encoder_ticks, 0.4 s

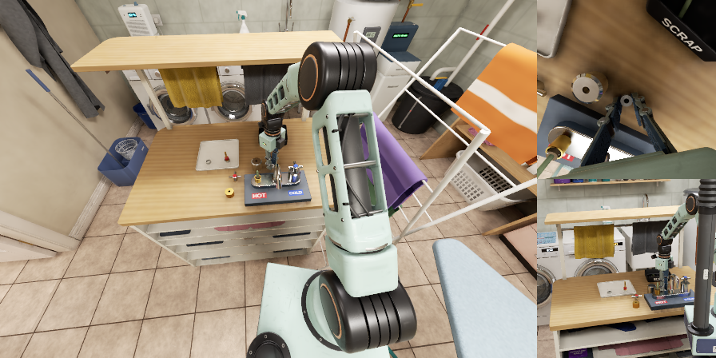R joints -17 46 7 87 -7 47 -31, 550 213 23, 0 0 -100, 85 -53 0, 24. Torso joints 367. Camera -7 146 645, 60 9 -80, 15 -99 0
1849,2574,2127,3038,1970,2584,1695,24,367

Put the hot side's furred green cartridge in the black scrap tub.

1849,2575,2127,3039,1970,2582,1695,39,367
